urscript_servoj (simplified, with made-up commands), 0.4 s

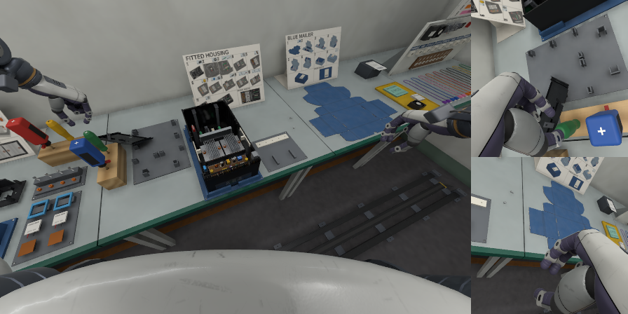R joints 91 102 -81 128 75 -67 35, 417 -438 266, 1 0 -100, 99 -11 1, 26, tips 15 26 124, 24 67 125, 7 67 125, -10 40 66, -21 39 59. L joints 103 75 -95 82 100 -81 -41, 518 506 257, -16 30 -94, -66 68 33, 10, tips 15 -29 125, 15 -64 126, 6 -43 75, -10 -40 66, -22 -39 60. Torso joints 675. Base. Head 0 54. Camera 122 0 610, 58 0 -81, 0 -100 0
right: servoj([1.5860, 1.7870, -1.4066, 2.2318, 1.3127, -1.1616, 0.6137])
right: rq_move(185)
right: set_thumb([0.015, 0.026, 0.124])
right: set_index([0.024, 0.067, 0.125])
right: set_middle([0.007, 0.067, 0.125])
right: set_ring([-0.010, 0.040, 0.066])
right: set_little([-0.021, 0.039, 0.059])
left: servoj([1.7965, 1.3104, -1.6578, 1.4367, 1.7469, -1.4161, -0.7221])
left: rq_move(229)
left: set_thumb([0.015, -0.029, 0.125])
left: set_index([0.015, -0.064, 0.126])
left: set_middle([0.006, -0.043, 0.075])
left: set_ring([-0.010, -0.040, 0.066])
left: set_little([-0.022, -0.039, 0.060])
set_torso([0.675])
set_base([0.000, 0.000, 0.0000])
set_head([0.0013, 0.9489])

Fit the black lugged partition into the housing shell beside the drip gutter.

right: servoj([1.6151, 1.8483, -1.3805, 2.2945, 1.3713, -1.2058, 0.5805])
right: rq_move(184)
right: set_index([0.024, 0.068, 0.125])
left: servoj([1.7298, 1.0972, -1.7487, 1.1464, 1.6080, -1.3540, -0.5308])
left: rq_move(234)
left: set_thumb([0.015, -0.031, 0.125])
left: set_index([0.015, -0.063, 0.126])
left: set_middle([0.006, -0.044, 0.075])
left: set_ring([-0.010, -0.041, 0.066])
left: set_little([-0.021, -0.039, 0.060])
set_base([0.000, 0.000, 0.0005])
set_head([0.0007, 0.9477])
